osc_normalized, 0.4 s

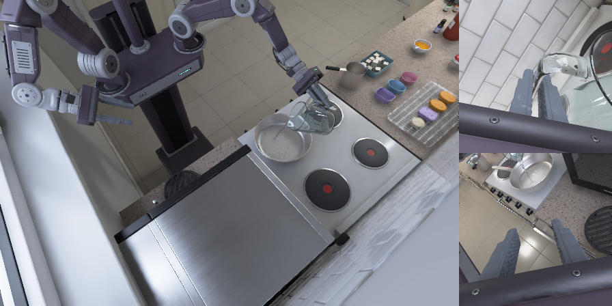R 326 -204 360, 36 72 -59, 75 -60 -28, 45. L 668 410 244, 96 -4 -27, -27 -35 -90, 10. Camera 951 -211 998, -41 25 -88, 60 80 -6

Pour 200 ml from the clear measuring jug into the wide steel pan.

[0.000, 0.000, 0.000, 0.000, 0.000, 0.000, 0.18, -0.019, -0.027, 0.016, 0.052, -0.042, 0.004, 1.00]
